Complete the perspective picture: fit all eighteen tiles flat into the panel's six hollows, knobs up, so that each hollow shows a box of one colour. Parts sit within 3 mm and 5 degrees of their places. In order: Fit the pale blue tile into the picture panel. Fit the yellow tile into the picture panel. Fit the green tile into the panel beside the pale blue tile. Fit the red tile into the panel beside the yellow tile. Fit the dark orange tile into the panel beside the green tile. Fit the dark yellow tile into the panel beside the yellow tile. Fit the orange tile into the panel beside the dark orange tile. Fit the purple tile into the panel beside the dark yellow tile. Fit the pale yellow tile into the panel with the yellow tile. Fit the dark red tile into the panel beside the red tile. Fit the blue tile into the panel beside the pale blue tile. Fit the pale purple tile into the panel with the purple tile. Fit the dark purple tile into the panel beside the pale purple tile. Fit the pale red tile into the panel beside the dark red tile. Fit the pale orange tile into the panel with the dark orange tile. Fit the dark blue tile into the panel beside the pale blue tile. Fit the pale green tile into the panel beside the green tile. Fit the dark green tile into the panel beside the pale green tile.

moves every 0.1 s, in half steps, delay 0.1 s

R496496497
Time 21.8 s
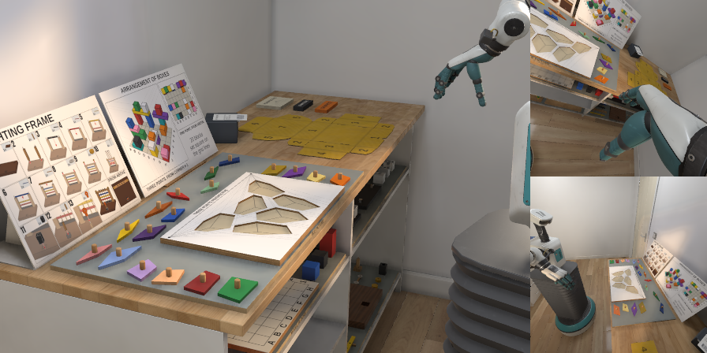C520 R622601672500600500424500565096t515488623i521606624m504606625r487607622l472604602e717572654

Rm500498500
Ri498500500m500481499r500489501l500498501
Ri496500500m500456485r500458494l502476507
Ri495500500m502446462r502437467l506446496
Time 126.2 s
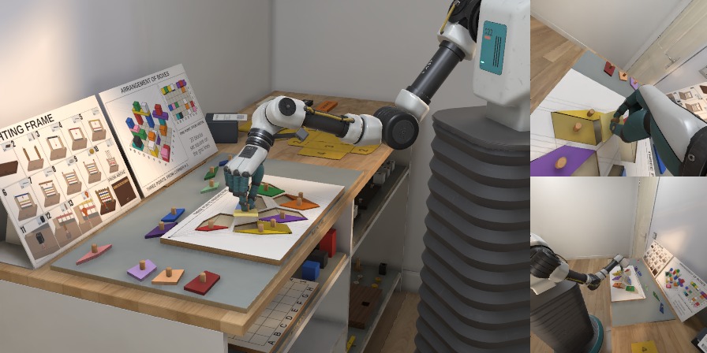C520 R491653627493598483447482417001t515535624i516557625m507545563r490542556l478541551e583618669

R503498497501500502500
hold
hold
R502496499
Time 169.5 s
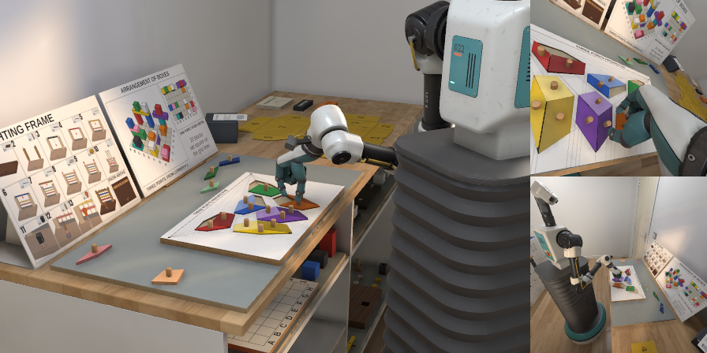C520 R518654648500600500434500575017t515524624i515570625m507544574r490541565l479539560e606633653

B518506511
B530511518
B539514523
R493498489 B544515527
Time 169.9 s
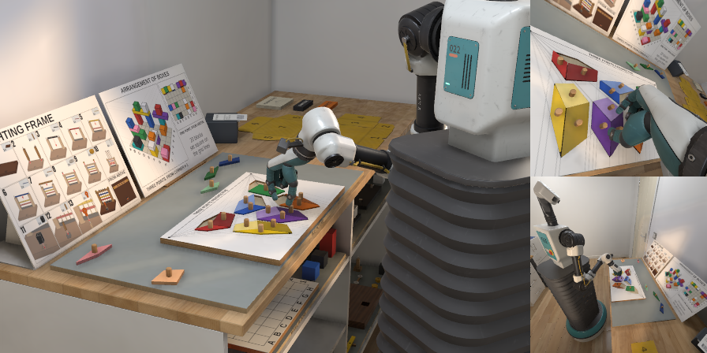C520 R510654639500600500431500572017t515524624i515570625m507544574r490540566l479539560e598633647

B544515527
B540514525
B531511520
B521507514
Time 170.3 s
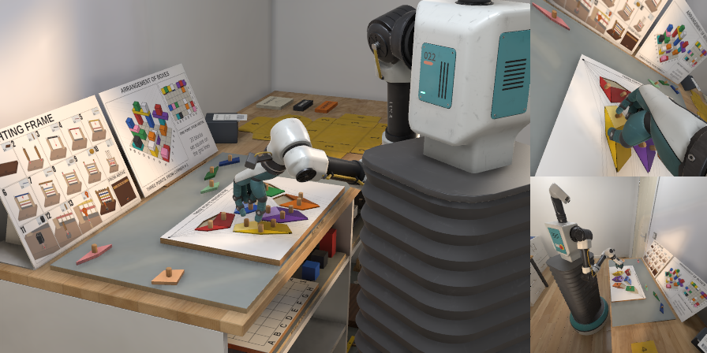C520 R492654616501600500426500567017t515524624i515570625m507544574r490540566l479539560e581633633

B509503506
hold
hold
hold
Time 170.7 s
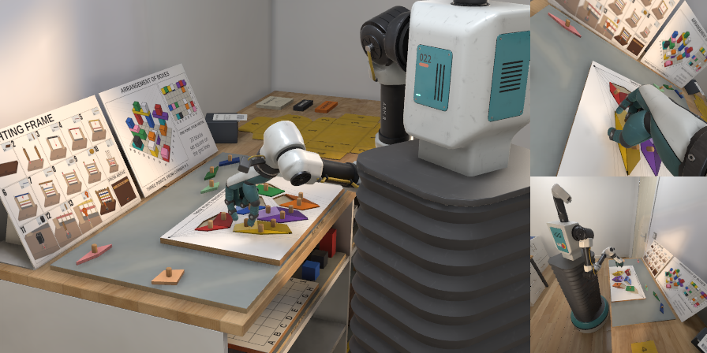C520 R489654612500600500425500566017t515524624i515570625m507544574r490540566l479539560e576632630

hold
hold
hold
hold
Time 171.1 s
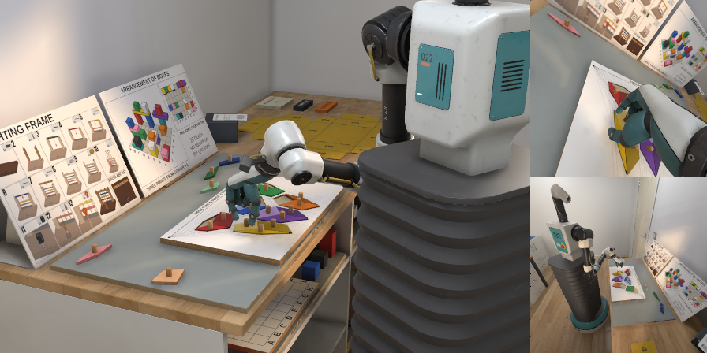C520 R489654612500600500425500566017t515524624i515570625m507544574r490540566l479539560e576633629

hold
hold
R480498494
R454498489
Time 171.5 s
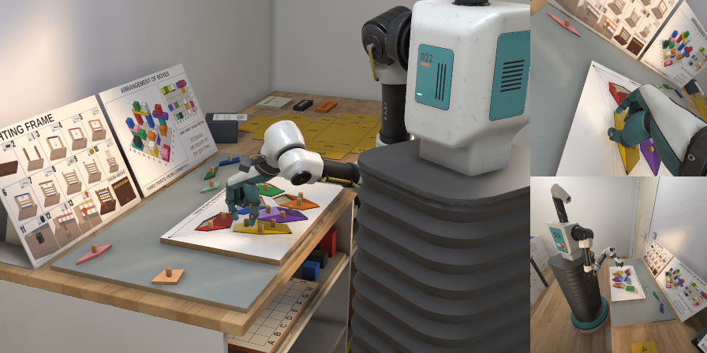C520 R489654612500600500425500566017t515524624i515570625m507544574r490540566l479539560e576633629

R424496484
R406498482
R395498481
R393496481
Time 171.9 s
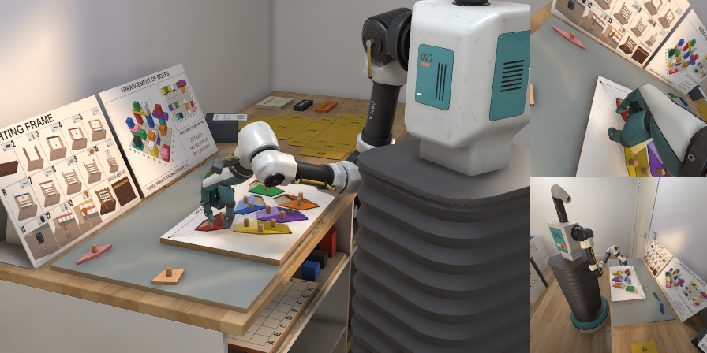C520 R473654610501600500425500566017t515524624i515570625m507544574r490540566l479539560e562633628

R395496481
R395496481
R395496481500498502500
R396496483
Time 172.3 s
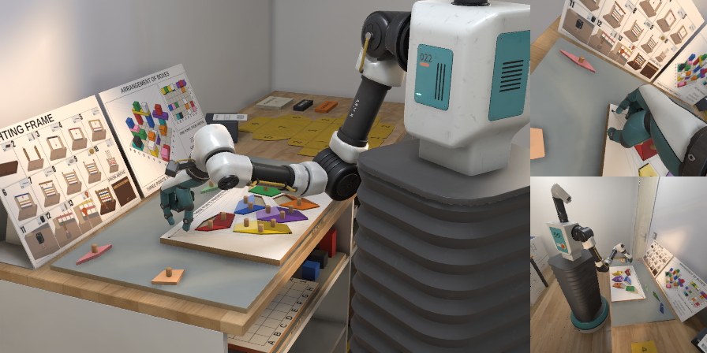C520 R451654606501600500425501566017t515524624i515570625m507544574r490540566l479539560e542631621

R398498483
R398496483
R397496481
R400496482
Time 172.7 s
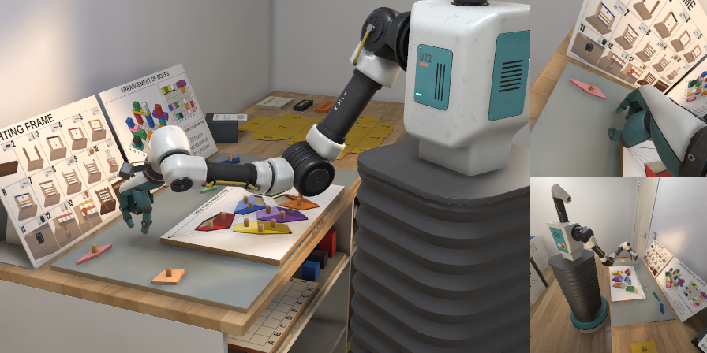C520 R429654603501600500424501565017t515524624i515570625m507544574r490540566l479539560e525625612

R410502484
R426506486
R450512489
R472514493
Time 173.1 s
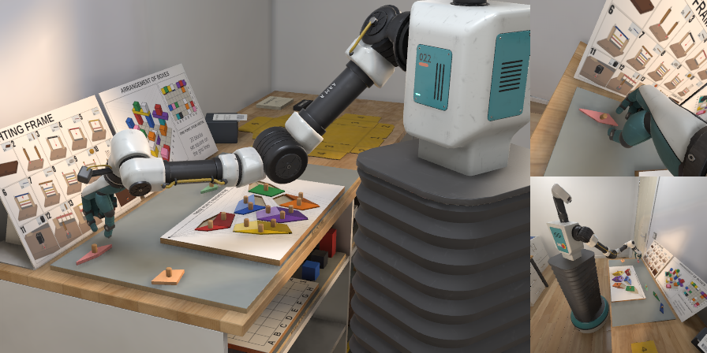C520 R411655600501600500424501565017t515524624i515570625m507544574r490540566l479539560e510613602

R490510496
R500502498
hold
hold
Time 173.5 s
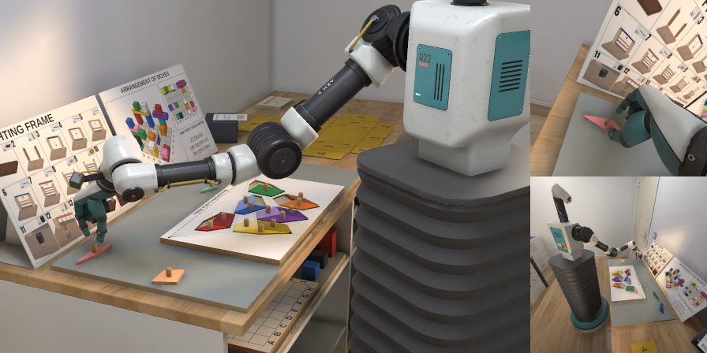C520 R408658599500600500424500565017t515524624i515570625m507544574r490540566l479539560e507610599

hold
hold
R506494502
hold
hold
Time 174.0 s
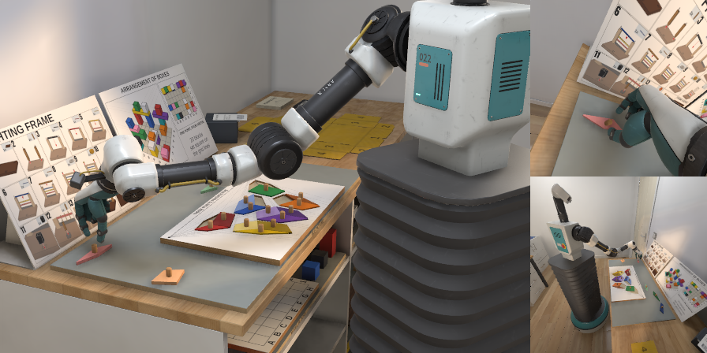C520 R408658600500600500424500565017t515524624i515570625m507544574r490540566l479539560e507610599

hold
R502518500t500505500i500496500
R500536498i501490500
R500536498t500505500
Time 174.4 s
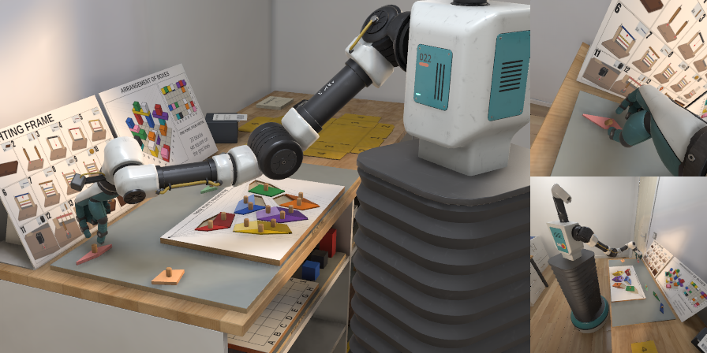C520 R408660600500600500424500565014t515527624i515568625m507544574r490540566l479539560e507610599

R500518498t500504500i500496500
R502504500t500504500i500496500
R504498500t500504500
Rt500504500
